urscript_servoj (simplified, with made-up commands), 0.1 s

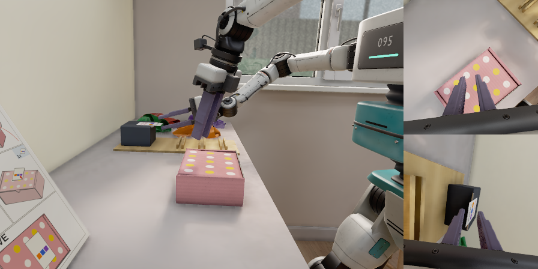R joints 86 58 -120 88 -26 -35 37, 700 -392 93, 97 -3 -26, 26 0 97, 30. L joints 113 10 -118 80 109 -57 29, 565 -11 137, 26 -18 -95, -57 -82 0, 22. Torso joints 324. Camera 584 652 277, -3 -98 -21, -100 3 3
right: servoj([1.4943, 1.0200, -2.0873, 1.5410, -0.4488, -0.6074, 0.6545])
right: rq_move(195)
left: servoj([1.9723, 0.1723, -2.0516, 1.3884, 1.8944, -0.9907, 0.5081])
left: rq_move(211)
set_torso([0.324])

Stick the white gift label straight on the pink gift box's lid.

right: servoj([1.4806, 0.9949, -2.0721, 1.4959, -0.4451, -0.5890, 0.6602])
right: rq_move(207)
left: servoj([1.9702, 0.1723, -2.0526, 1.3887, 1.8933, -0.9886, 0.5084])
set_torso([0.325])
